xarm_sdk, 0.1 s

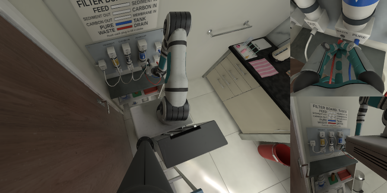R 592 -17 188, 73 37 -58, -25 -64 -72, 8, tips 0 -12 147, 12 -4 147, 8 10 147, -6 10 147, -11 -4 147. Base. Camera -4 169 1013, 34 -11 -93, -31 -95 0
arm.set_servo_cartesian([591.6, -17.3, 187.8, -128.8, -21.9, -46.5])
arm.set_gripper_position(43)
arm.move_thumb(0.0, -11.5, 146.8)
arm.move_index(11.9, -3.7, 147.5)
arm.move_middle(7.7, 9.8, 146.8)
arm.move_ring(-6.2, 10.2, 146.9)
arm.move_little(-11.4, -4.3, 146.9)
base.move(0.0, 0.0, 0.0)

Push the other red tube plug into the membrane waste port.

arm.set_servo_cartesian([598.1, -16.6, 182.8, -128.8, -21.9, -46.4])
arm.set_gripper_position(38)
arm.move_thumb(0.0, -10.6, 146.4)
arm.move_index(11.0, -2.8, 146.6)
arm.move_middle(6.3, 8.7, 146.0)
arm.move_ring(-10.2, -8.8, 137.9)
arm.move_little(0.6, 7.7, 137.9)
base.move(-0.1, 0.0, 0.0)
